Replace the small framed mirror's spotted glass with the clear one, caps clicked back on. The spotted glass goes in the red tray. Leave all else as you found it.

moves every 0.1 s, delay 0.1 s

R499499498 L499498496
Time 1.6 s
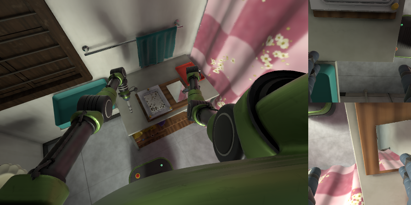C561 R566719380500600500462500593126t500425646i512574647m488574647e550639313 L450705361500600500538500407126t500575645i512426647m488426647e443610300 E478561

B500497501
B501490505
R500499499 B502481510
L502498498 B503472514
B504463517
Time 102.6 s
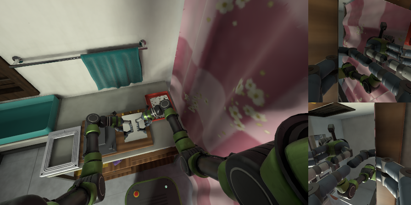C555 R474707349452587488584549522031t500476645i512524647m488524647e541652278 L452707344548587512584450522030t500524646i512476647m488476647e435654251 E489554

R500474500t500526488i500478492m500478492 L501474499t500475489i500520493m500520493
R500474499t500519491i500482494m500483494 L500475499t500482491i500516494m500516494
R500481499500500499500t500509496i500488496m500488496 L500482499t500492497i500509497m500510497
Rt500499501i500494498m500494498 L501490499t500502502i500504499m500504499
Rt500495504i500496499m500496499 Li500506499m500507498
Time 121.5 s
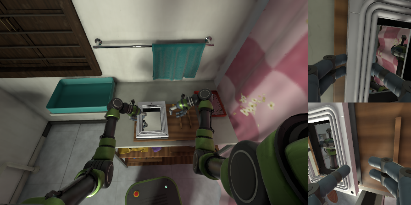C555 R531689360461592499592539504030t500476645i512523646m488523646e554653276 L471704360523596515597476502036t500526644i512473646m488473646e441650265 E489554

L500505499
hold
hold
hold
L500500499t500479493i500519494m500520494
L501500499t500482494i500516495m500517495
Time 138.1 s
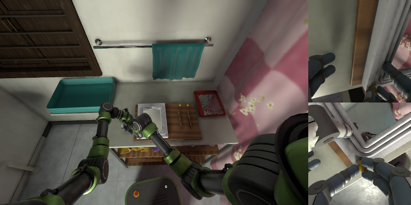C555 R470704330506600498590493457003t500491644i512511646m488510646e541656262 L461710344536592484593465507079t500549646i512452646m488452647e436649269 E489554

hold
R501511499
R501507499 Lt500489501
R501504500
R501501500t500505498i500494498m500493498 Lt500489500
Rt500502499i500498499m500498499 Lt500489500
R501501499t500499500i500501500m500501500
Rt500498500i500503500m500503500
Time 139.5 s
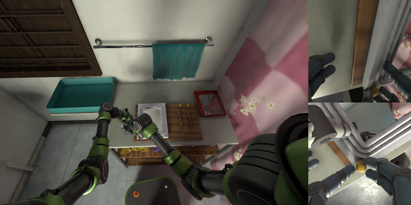C555 R470704329507600497590493457021t500481645i512519646m488518646e542656261 L462710343536592484593465507080t500549646i512452646m488452647e436649267 E489554

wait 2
Rt500504500i500497500m500496500
Rt500506500i500496500m500495500
Ri500496500m500495500
Rt500505500i500496500m500495500 Lt500488500
Rt500506500i500496500m500495500
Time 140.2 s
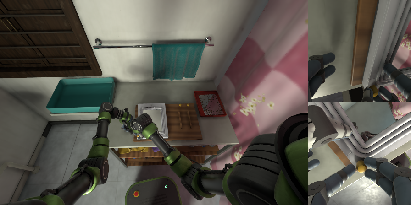C555 R470704329507600497590493457013t500485646i512515646m488515647e542656261 L462710343536592484593465507080t500549646i512452646m488452647e436649267 E489554

Ri500496500m500499500
Rt500500499i500498500
Rt500504498i500498499m500496498
Rm500495498 Lt500489500
R500499500
R500497500
R500495500
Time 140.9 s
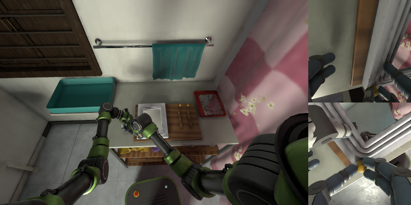C555 R470704329507600497590493457009t500488646i512513646m488513647e542656261 L462710343536592484593465507080t500549645i512452646m488452647e436649267 E489554

R500495500m500497499
hold
R500498499
hold
hold
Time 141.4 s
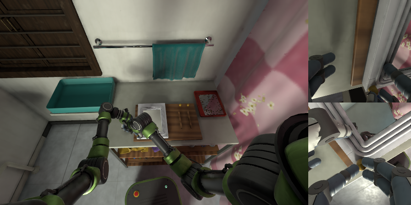C555 R470703329507600497590493457003t500491645i512512646m488510646e541656261 L462710343536592484593465507080t500549645i512452646m488452647e436649267 E489554

Rt500501500i500499500m500499500
Rm500499500
Rt500503501i500497501m500497501
Ri500497501m500497501
Rt500488501i500507501m500510501
Rt500483500i500511500m500513500
Rt500483499m500513499
Rt500493500i500505500m500506500
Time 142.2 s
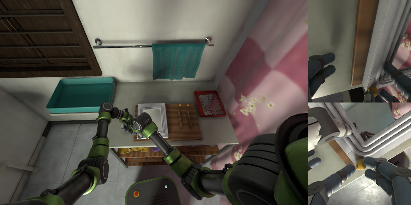C555 R470703329507600497590493457020t500481646i512517647m488518647e541656261 L462710343536592484593465507080t500549645i512452646m488452647e436649267 E489554

Rt500500499m500501500
Rt500503500m500499500
R503494501500499500500
R507483502500497500500
R517477505500492500500 Lt500488501
R532481510500486501500
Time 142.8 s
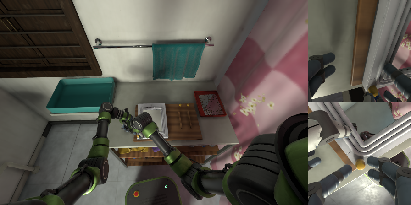C555 R471701329507600497590493458025t500479645i512520647m488521647e542656261 L462710343536592484593465507080t500549645i512452646m488452647e436649267 E489554

R545488514500480501500
R553494518500477500500
R557496523500477500500 L500500498
R558498529500479500500 L500487498
R558499536500483500500t500501500i500498500m500499500 L501471497499499504500
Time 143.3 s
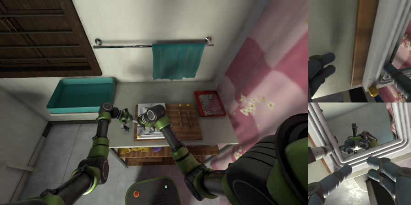C555 R491696337506600499599494485024t500479645i512520647m488521647e545656261 L462709343536592483593465507078t500547646i512452646m488452647e436649267 E489554

R556501541500487499500t500505498i500495498m500496499 L505455496499497503500
R554502544500490499500t500502499i500497499m500498499 L511453492498492503500t500506500
R553503547500493499500t500500501i500501500m500499500 L520468487497486503500t500510499
R551503550500495500500i500502501 L527485483496482504500t500510499
R549504552m500501501 L530496482496479504500
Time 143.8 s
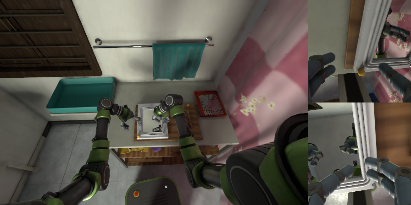C555 R513696354507600500600493502020t500481645i512518646m488518646e545654273 L466695340533593484594470518076t500545646i512452646m488452647e439652258 E489554

R547504553 L531500481496478504500
R546505554 L532501481497478503500
R545504554501500499500 L532502481497478503500t500501500
R545504554 L531502481497477503500
R545505553 L531502481496477503500
